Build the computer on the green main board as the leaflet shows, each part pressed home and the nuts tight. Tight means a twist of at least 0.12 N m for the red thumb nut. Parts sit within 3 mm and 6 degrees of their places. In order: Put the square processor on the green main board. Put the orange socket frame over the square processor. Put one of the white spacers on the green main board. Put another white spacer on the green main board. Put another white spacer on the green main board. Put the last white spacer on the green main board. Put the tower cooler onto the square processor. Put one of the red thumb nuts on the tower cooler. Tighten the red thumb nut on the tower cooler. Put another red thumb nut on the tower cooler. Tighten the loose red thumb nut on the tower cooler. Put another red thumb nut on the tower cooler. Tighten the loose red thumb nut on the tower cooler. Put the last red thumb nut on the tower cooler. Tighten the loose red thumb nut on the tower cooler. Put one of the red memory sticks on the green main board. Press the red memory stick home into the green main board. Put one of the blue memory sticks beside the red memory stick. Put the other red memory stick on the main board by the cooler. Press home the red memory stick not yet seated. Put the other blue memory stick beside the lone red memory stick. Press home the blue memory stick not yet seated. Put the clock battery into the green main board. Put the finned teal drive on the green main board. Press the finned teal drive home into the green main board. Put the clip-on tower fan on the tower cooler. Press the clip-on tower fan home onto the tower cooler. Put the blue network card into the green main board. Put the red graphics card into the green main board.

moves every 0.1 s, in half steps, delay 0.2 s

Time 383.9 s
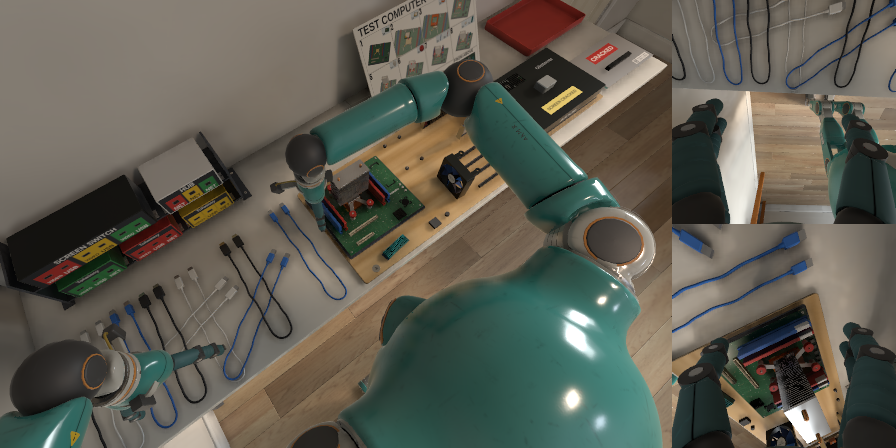C565 R479673342494598519475480595126t500426645i512573647m488573647e552609358 L428648245500600499582500558126t500575645i512426647m488426647e445568175

R514496485499486497500t500512500i500488500m500488500
R530494467496470495500
R552506448494452494500t500509499i500490499m500490499
R568522434492436490500t500507499i500490499m500490499
R575532427491430487500t500506500i500489500m500489500
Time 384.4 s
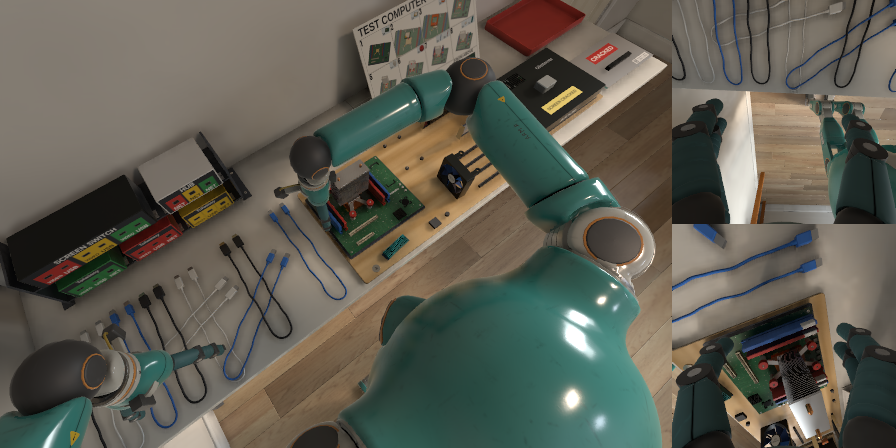C565 R483672337494598517460482590109t500436646i512562647m488562647e556609359 L428648245500600499582500558126t500575645i512426647m488426647e445568175

R575532427491428487500t500506500i500488500m500488500e527510513
R575532427492428490500t500507500i500487498m500487498e522510509
R572530427492430490500t500508500i500488494m500488494e516514505
R572530427491430487500t500508500i500487488m500487488e507518504
R567534431491434487500t500508499i500488486m500488486e497522501
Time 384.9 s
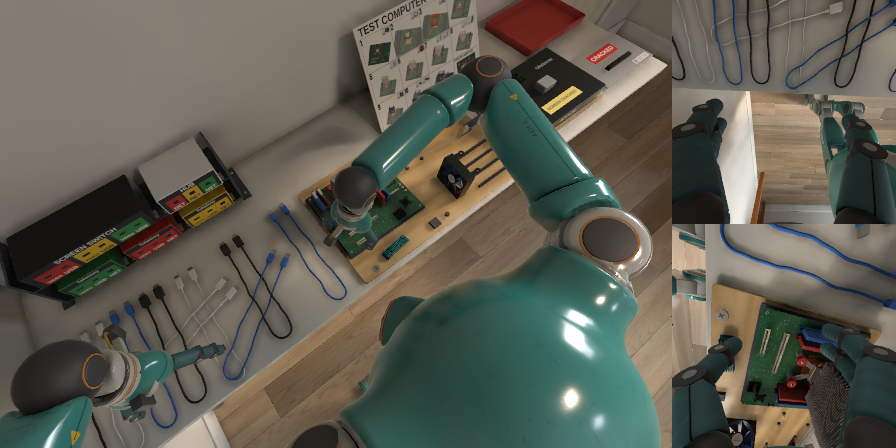C565 R504681317495600506412493546082t500446646i512545646m488545645e563612362 L428648245501600499582500558126t500575645i512426647m488426647e446568175

R545534455494458491500t500509496i500489490m500489490
R517526480497482498500t500509492i500490495m500490495
R505518496498496499500t500510488i500491498m500490498
R500506500t500512487i500494499m500494499
Rt500510491i500495500m500495500
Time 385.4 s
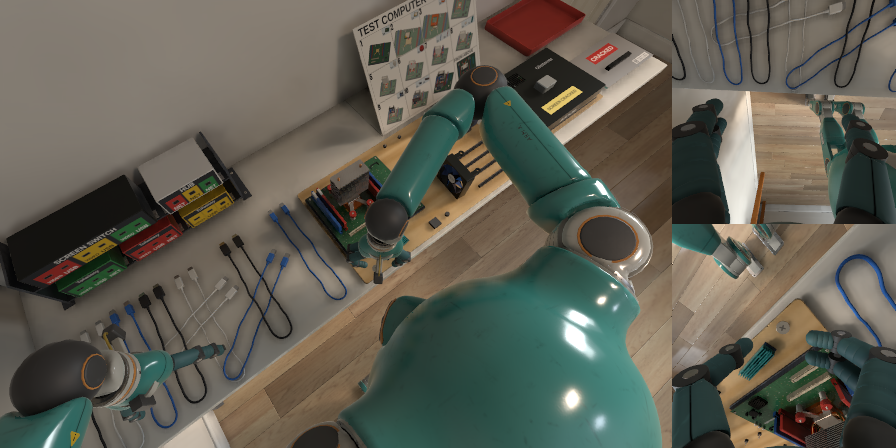C565 R516688305500600500400500508050t500460640i512527631m488527631e562617362 L428648245500600499582500558126t500575645i512426647m488426647e445568175

Rt500508496i500496500m500496500
Rt500506499
Rt500505500
Ri500501500m500501500
Rt500506499i500497499m500497499
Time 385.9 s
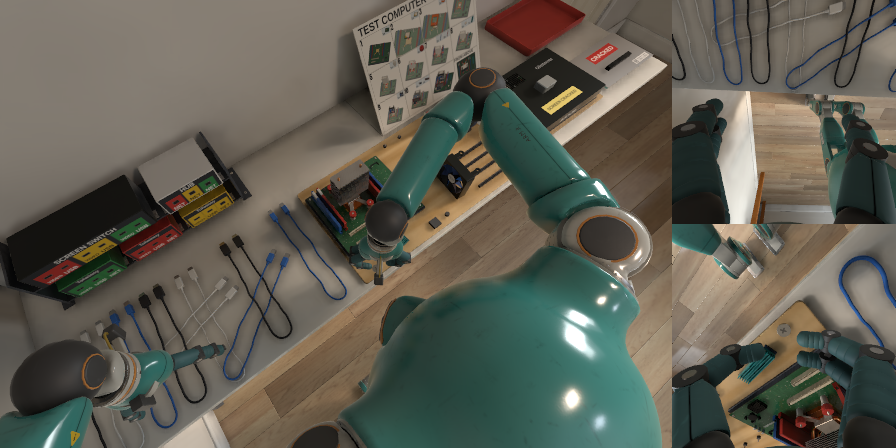C565 R516689305500600500400500509029t500474629i512520630m488520630e562617362 L428648245500600499582500558126t500575645i512426647m488426647e445568175

Rt500503500i500499500m500499500
Rt500504499i500497499m500497499
Rt500508496i500493497m500493497
Rt500501501i500501501m500501501
hold
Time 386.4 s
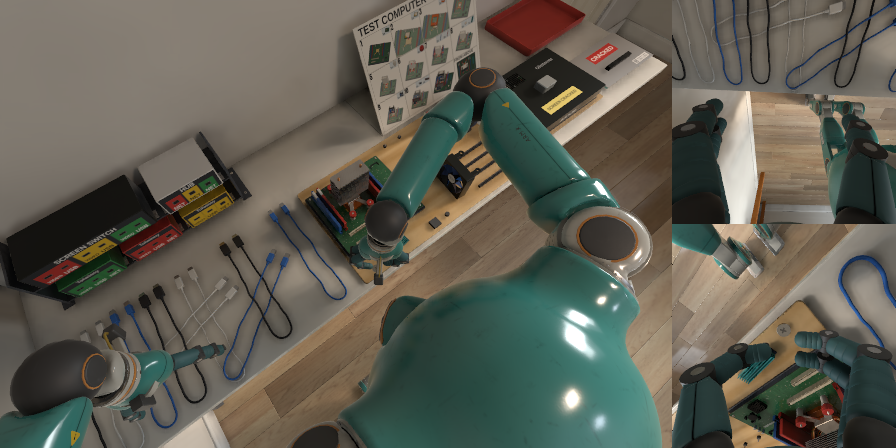C565 R516688305500600500400500509021t500479629i512518630m488518630e562617362 L428648245500600499582500558126t500575645i512426647m488426647e445568175

Ri500504502
hold
Rm500501500
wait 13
R500520500498500499500
R500540500497502501500
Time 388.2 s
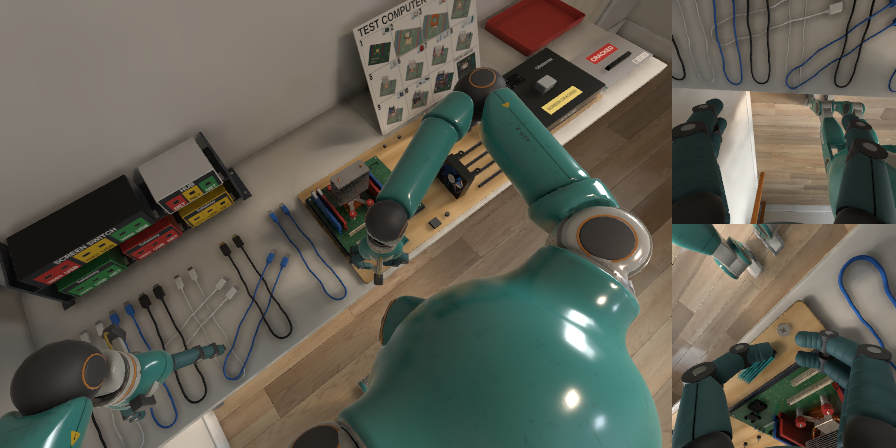C565 R516689305500600500400500509022t500480630i512519631m488519631e562617362 L428648245500600499582500558126t500575645i512426647m488426647e445568175

R500546500
R500540500
R498528499
R500514500
hold
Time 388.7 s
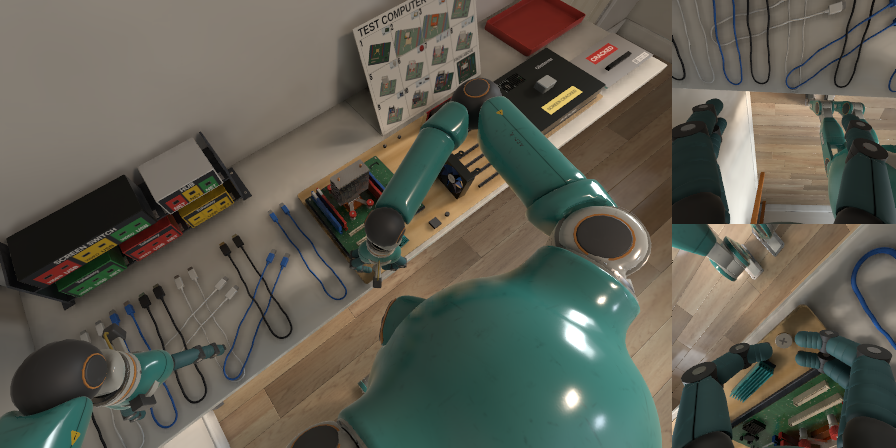C565 R516698305500600499400500510022t500480630i512519631m488519631e562625362 L428648245500600499582500558126t500575645i512426647m488426647e445568175

R500502500
hold
R500500500
hold
R500500500
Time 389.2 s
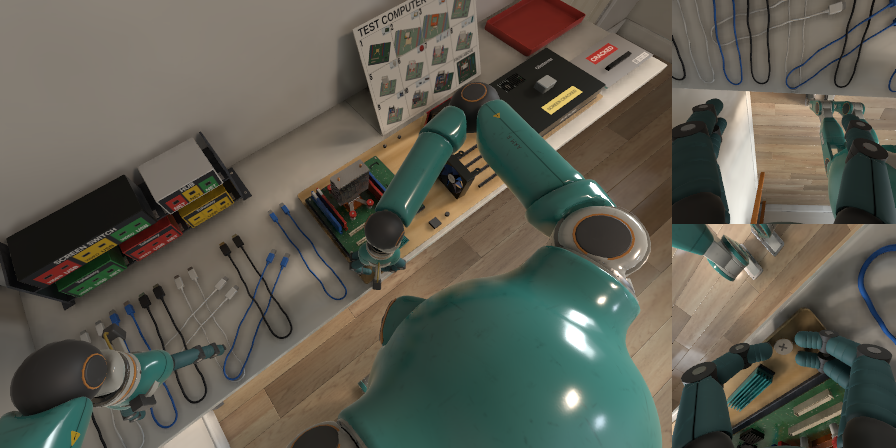C565 R516699305500600499400500510022t500480630i512519631m488519631e562625362 L428648245500600499582500558126t500575645i512426647m488426647e445568175

hold
R500502500
Rt500505500i500496500m500496500
R500502500t500506500i500495500m500495500
Ri500495500m500495500
Rt500504500i500495500m500495500
Rt500498500i500495500m500495500
Ri500495500m500500499
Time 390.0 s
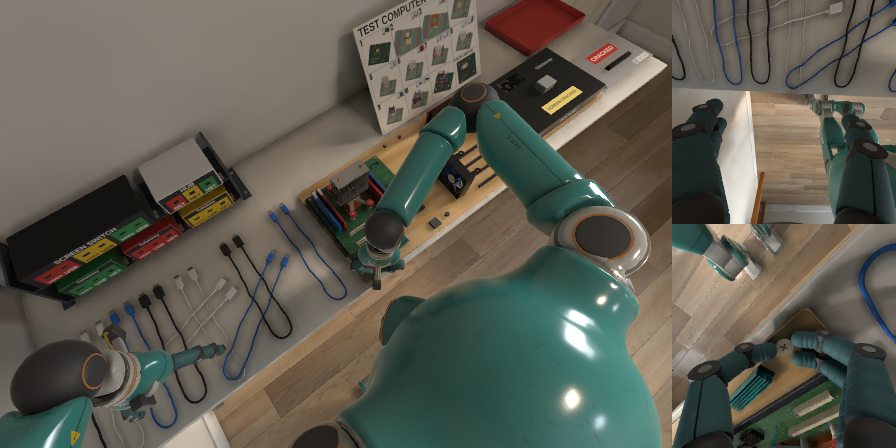C565 R516700305500600499400500510012t500485630i512514631m488514631e562625362 L428648245500600499582500558126t500575645i512426647m488426647e445568175

Rt500500499i500499499m500499499
R500502500t500504497i500500498m500498498
Rt500503498i500501499m500499499
R500502500t500503499i500499500m500498500
hold
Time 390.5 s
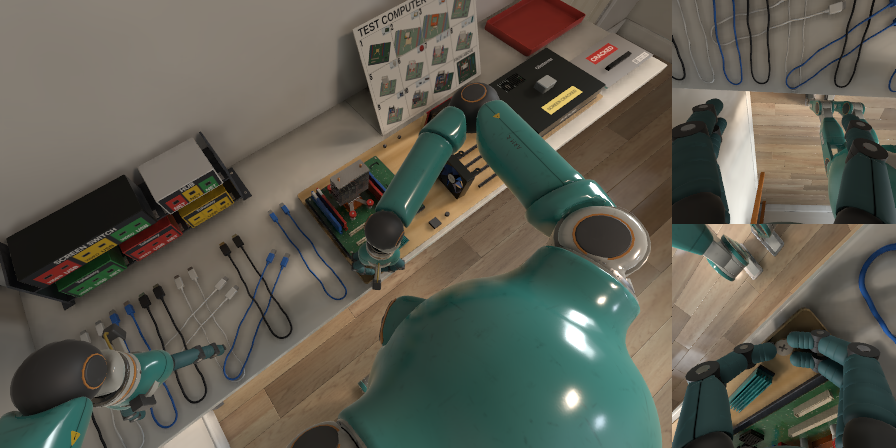C565 R515700305500600499400500510011t500484629i512512630m488514630e562625362 L428648245500600499582500558126t500575645i512426647m488426647e445568175

R500502500i500498499m500497499
Rt500503499
Ri500497498m500496498
Rt500504499
hold
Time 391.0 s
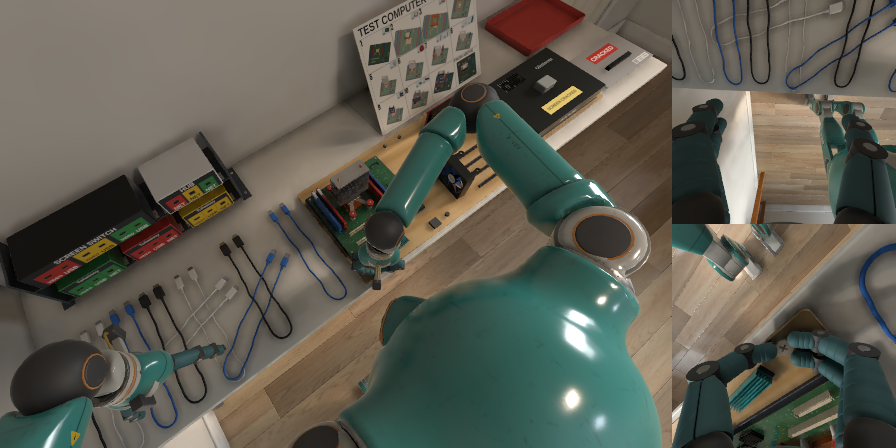C565 R515700305500600499400500510011t500485629i512511630m488514631e562625362 L428648245500600499582500558126t500575645i512426647m488426647e445568175

Rm500495498
hold
hold
hold
R500494500
R500488500
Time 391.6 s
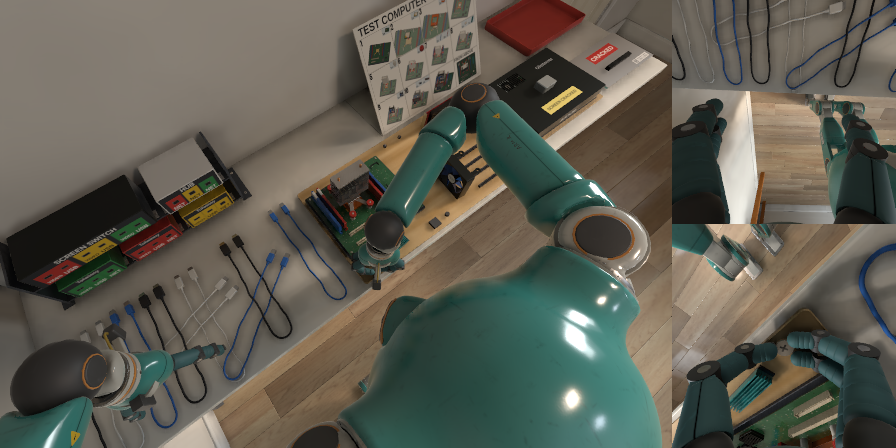C565 R515700305500600499400500510011t500485629i512511630m488514631e562625362 L428648245500600499582500558126t500575645i512426647m488426647e445568175

R500484500t500503498i500498499m500495497
R502480504t500503499i500499500
R509472520500510500500
R520468539498522499500m500496498
R535472565500536500500t500503498
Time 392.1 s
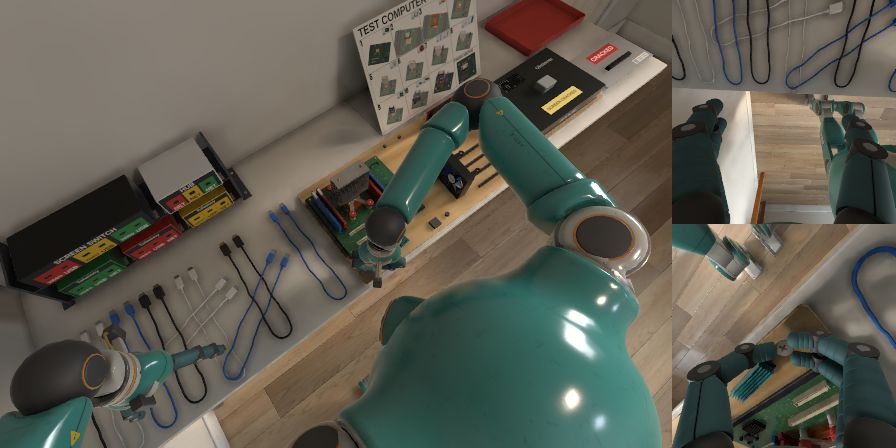C565 R516695307500600499401500512011t500484630i512511630m488513631e564622363 L428648245500600499582500558126t500575645i512426647m488426647e445568175

R544480584501548498500
R548484592501552498500
R549484595500552500500
R550482593500552500500m500496498e601468493
R548484592501552498500
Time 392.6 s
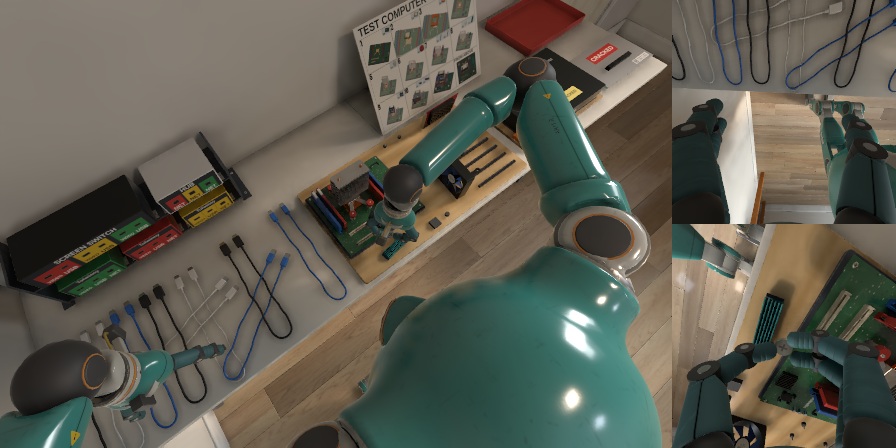C565 R527689329500600499415500552011t500484630i512511630m488513631e591615366 L428648245501600499582500558126t500575645i512426647m488426647e445568175

R545494590501550498500
R541506581501544498500
R526518549503528499500t500504498
R509526515
R500520500500500500500
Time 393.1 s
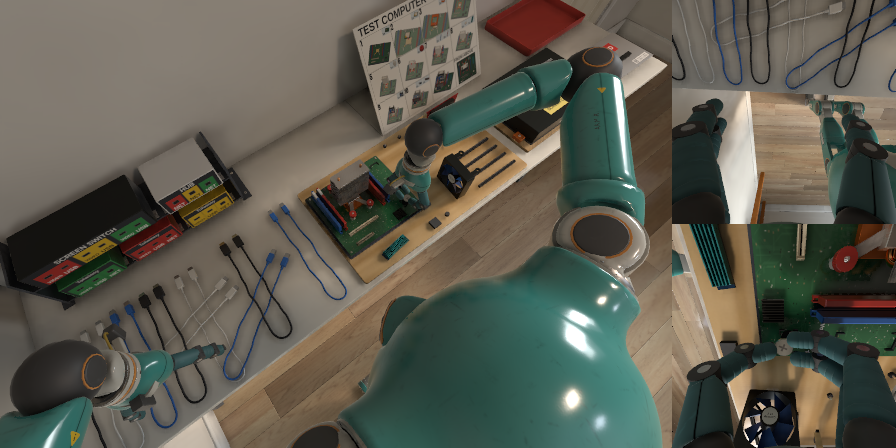C565 R538688350501600500442501582011t500484630i512511630m488513631e609611363 L428648245500600499582500558126t500575645i512426647m488426647e445568175

hold
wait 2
Rt500504497m500495497
hold
hold
R500502500
